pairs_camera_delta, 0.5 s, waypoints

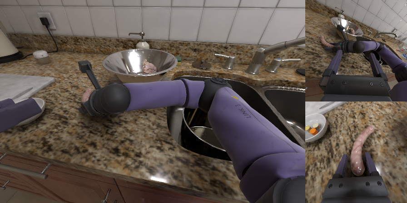R -198 12 396, -68 10 73, 61 -49 63, 44. L -168 9 150, 44 -47 76, 87 1 -50, 68. Head -34 38. Camera 1179, 0 -79 -62

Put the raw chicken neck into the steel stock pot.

R: position x=-17 y=-17 z=+11 rotation rx=-21.5 ry=+26.0 rz=-4.1 | L: position x=+0 y=+0 z=+0 rotation rx=+0.0 ry=-0.1 rz=+0.1
